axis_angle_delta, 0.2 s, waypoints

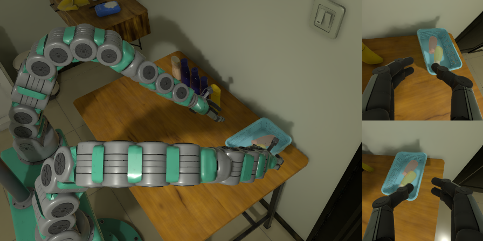R 799 -311 187, 61 35 -71, 37 -92 -14, 36, tips 0 -27 146, 12 26 147, -12 25 146. L 750 -48 187, 67 -22 -71, -18 -97 14, 35, tips 0 27 146, 12 -26 146, -12 -26 147. Camera 255 -806 1194, 26 61 -75, 88 -47 -7

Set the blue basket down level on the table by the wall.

done
